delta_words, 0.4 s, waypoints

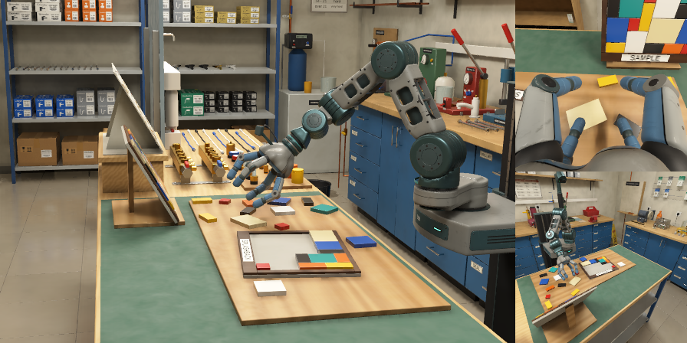R -28 462 1880, -73 66 -18, 28 53 80, 94, tips 0 -57 158, 56 0 157, 0 57 157, -56 0 158. Base. Camera 563, 0 22 98, 100 -1 0

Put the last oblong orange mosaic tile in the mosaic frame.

R left 8 down 15 away 141 ccw 4 open 1t500500500i500500500m500500500r500500500 B500500500
